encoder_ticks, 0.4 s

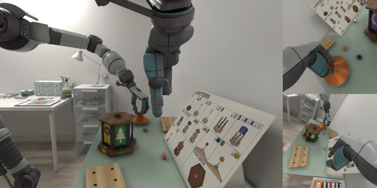R joints 111 64 -102 83 127 -64 -67, 719 -400 285, 0 0 -100, 26 97 0, 3, tips 22 41 153, 24 75 155, 9 54 93. L joints 107 51 -123 100 55 -25 43, 718 225 75, 0 0 -100, -87 50 0, 17, tips 21 -36 153, 34 -74 155, 8 -74 154. Torso joints 521. Base. Camera 657 -726 371, 7 98 -18, 100 -7 2
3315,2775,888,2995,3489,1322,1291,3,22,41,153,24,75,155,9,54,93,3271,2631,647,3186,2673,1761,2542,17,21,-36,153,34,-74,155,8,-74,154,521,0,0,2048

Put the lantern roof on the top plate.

3317,2775,888,2995,3489,1322,1292,4,21,40,153,24,76,155,9,54,93,3333,2623,671,3286,2669,1660,2609,2,23,-59,146,32,-61,150,8,-64,149,521,0,0,2048
